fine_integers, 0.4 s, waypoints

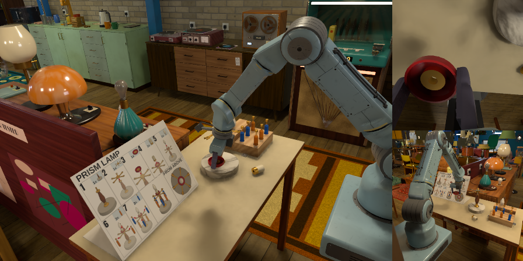R 583 82 172, 16 5 -99, 27 -96 0, 57. Camera 113 850 760, 52 -71 -47, -82 -56 -6
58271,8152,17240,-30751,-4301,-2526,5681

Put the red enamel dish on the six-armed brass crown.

63378,-3185,26298,-31330,924,-2639,4758
